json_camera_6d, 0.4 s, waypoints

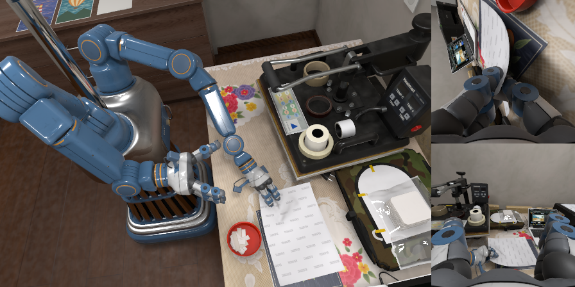R -1 66 761, 99 -10 -3, 7 84 -54, 115, tips 0 -72 116, 15 70 117, -15 70 117. L 183 182 1037, 58 81 2, -25 15 96, 0, tips 0 5 116, 16 -9 120, -17 -8 119. Camera 1053, -15 -52 -84
{"right": {"position": [-0.001, 0.066, 0.761], "rotation": [-0.077, -0.538, -0.839, 0.068, 0.837, -0.543], "gripper": 0.115, "thumb": [0.000, -0.072, 0.116], "index": [0.015, 0.070, 0.117], "middle": [-0.015, 0.070, 0.117]}, "left": {"position": [0.183, 0.182, 1.037], "rotation": [-0.776, 0.560, -0.290, -0.250, 0.150, 0.957], "gripper": 0.000, "thumb": [0.000, 0.005, 0.116], "index": [0.016, -0.009, 0.120], "middle": [-0.017, -0.008, 0.119]}}

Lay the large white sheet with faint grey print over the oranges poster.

{"right": {"position": [-0.002, 0.066, 0.761], "rotation": [-0.078, -0.538, -0.839, 0.068, 0.837, -0.543], "gripper": 0.115, "thumb": [0.000, -0.072, 0.116], "index": [0.015, 0.070, 0.117], "middle": [-0.015, 0.070, 0.117]}, "left": {"position": [0.187, 0.209, 1.031], "rotation": [-0.804, 0.555, -0.212, -0.224, 0.049, 0.973], "gripper": 0.000, "thumb": [0.000, -0.003, 0.111], "index": [0.015, -0.003, 0.117], "middle": [-0.016, -0.003, 0.117]}}
